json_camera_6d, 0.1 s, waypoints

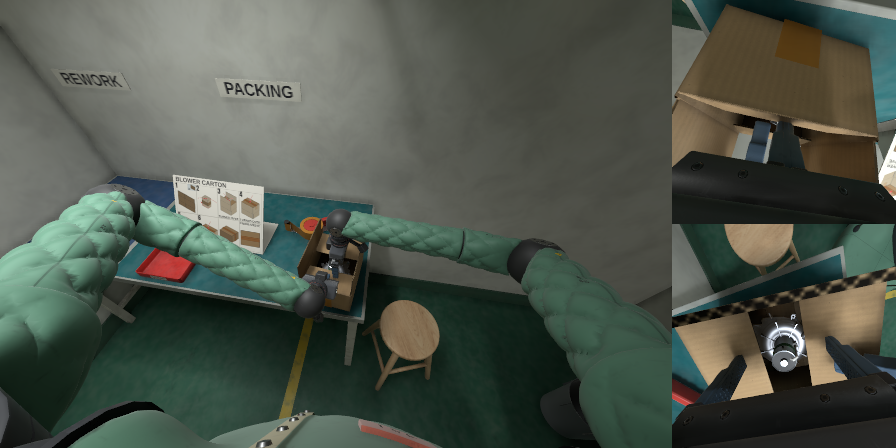R 14 139 901, 0 68 73, -25 71 -66, 110. L -33 188 856, 19 -9 98, -97 -18 17, 0. Base. Head 5 46. Camera 876, 0 -69 -72
{"right": {"position": [0.014, 0.139, 0.901], "rotation": [0.967, 0.182, -0.177, -0.254, 0.707, -0.660], "gripper": 0.110}, "left": {"position": [-0.033, 0.188, 0.856], "rotation": [-0.160, 0.979, 0.124, -0.968, -0.180, 0.174], "gripper": 0.000}, "base": [0.000, 0.000, 0.000], "head": [0.082, 0.799]}

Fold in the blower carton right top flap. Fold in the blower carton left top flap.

{"right": {"position": [0.013, 0.142, 0.899], "rotation": [0.963, 0.190, -0.190, -0.269, 0.697, -0.664], "gripper": 0.110}, "left": {"position": [-0.034, 0.189, 0.854], "rotation": [-0.167, 0.979, 0.120, -0.966, -0.187, 0.180], "gripper": 0.000}, "base": [0.000, 0.000, 0.000], "head": [0.086, 0.798]}
